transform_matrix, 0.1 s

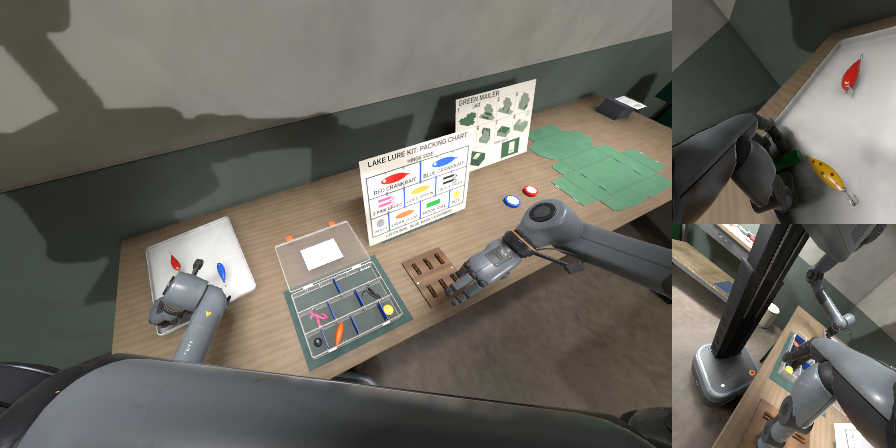R 376 -300 155, -6 5 -100, -50 86 7, 96, tips 17 -13 122, 29 105 124, 6 107 125, -13 40 66. L 276 474 3, 1 0 -100, 25 -97 0, 17, tips 17 -23 107, 26 -69 108, 6 -44 75, -13 -40 67. Base. Head 6 54. Camera 122 7 729, 58 6 -81, 10 -99 0
right matrix: -0.864 -0.501 -0.056 0.376 -0.504 0.863 0.047 -0.300 0.025 0.069 -0.997 0.155; gripper: 0.096; thumb: 0.017 -0.013 0.122; index: 0.029 0.105 0.124; middle: 0.006 0.107 0.125; ring: -0.013 0.040 0.066
left matrix: 0.969 0.247 0.007 0.276 0.247 -0.969 0.000 0.474 0.007 0.001 -1.000 0.003; gripper: 0.017; thumb: 0.017 -0.023 0.107; index: 0.026 -0.069 0.108; middle: 0.006 -0.044 0.075; ring: -0.013 -0.040 0.067
base: 0.000 0.000 0.000
head: 0.105 0.946

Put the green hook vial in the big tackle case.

right matrix: -0.864 -0.501 -0.056 0.376 -0.504 0.863 0.047 -0.300 0.025 0.068 -0.997 0.155; index: 0.030 0.106 0.123
left matrix: 0.969 0.247 0.006 0.276 0.247 -0.969 -0.002 0.474 0.005 0.003 -1.000 0.002; gripper: 0.015; thumb: 0.017 -0.026 0.107; index: 0.026 -0.066 0.109; middle: 0.006 -0.044 0.076
